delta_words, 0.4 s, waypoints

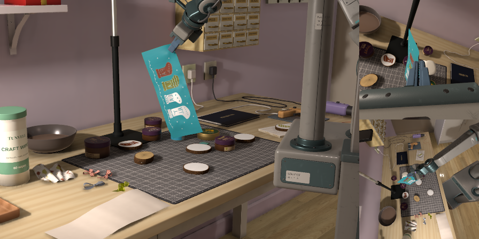R -19 182 1629, -44 69 58, 46 -37 80, 2. Camera 516, 0 25 97, 100 -1 0

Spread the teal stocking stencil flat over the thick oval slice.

R left 3 away 2 tipaway 0 open 3
